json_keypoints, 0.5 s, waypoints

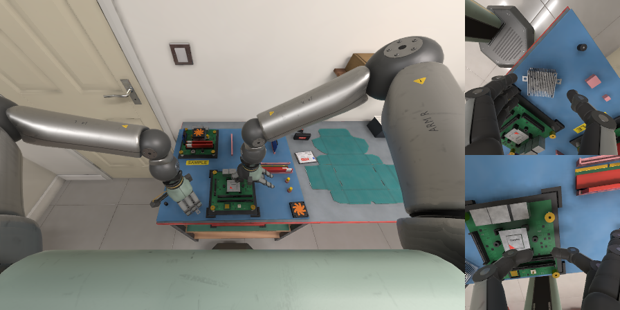R 425 -63 85, 6 -1 -100, -5 -100 1, 28, tips 0 -24 129, 23 103 129, 0 21 131, -23 103 129. L 346 185 90, -3 -2 -100, 74 67 -3, 82, tips 0 51 145, 23 -49 147, 0 -49 147, -23 -49 147. Base. Head 0 54. Camera 129 2 692, 58 0 -81, 0 -100 0
{"right": {"points": [418.0, -61.8, 205.1, 426.4, -39.0, 85.2, 424.3, -86.6, 85.4], "thumb": [0.0, -23.9, 128.7], "index": [23.0, 102.5, 129.1], "middle": [0.0, 21.3, 130.7], "ring": [-23.0, 102.6, 129.2]}, "left": {"points": [349.7, 186.7, 209.9, 384.5, 218.6, 88.3, 308.4, 150.5, 91.6], "thumb": [0.0, 50.8, 145.2], "index": [23.0, -49.0, 146.6], "middle": [0.0, -49.1, 146.6], "ring": [-23.0, -49.1, 146.7]}, "base": [0.0, 0.0, 0.000], "head": [-0.001, 0.944]}

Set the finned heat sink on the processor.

{"right": {"points": [395.0, -199.7, 202.8, 423.5, -185.2, 85.5, 416.1, -222.7, 85.3], "thumb": [0.0, -21.0, 128.5], "index": [23.0, 101.5, 129.6], "middle": [0.0, 16.1, 129.9], "ring": [-23.0, 102.5, 129.3]}, "left": {"points": [349.8, 179.6, 200.0, 384.9, 211.4, 78.4, 308.8, 143.2, 81.6], "thumb": [0.0, 51.3, 145.2], "index": [23.0, -49.4, 146.6], "middle": [0.0, -49.5, 146.6], "ring": [-23.0, -49.5, 146.7]}}
